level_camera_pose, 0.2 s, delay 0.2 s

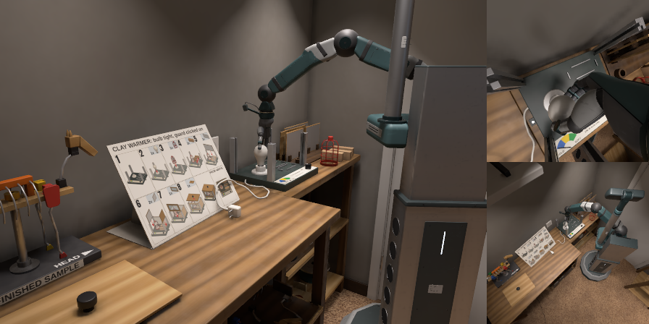R 75 354 1457, -13 80 -59, 19 60 78, 55, tips 16 9 125, 21 79 125, 4 78 126. Base. Camera 471, 0 27 96, 100 0 0
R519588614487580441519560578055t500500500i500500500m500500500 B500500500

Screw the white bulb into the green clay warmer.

R520589613446580473572560535040t502513499i499490499m500494499
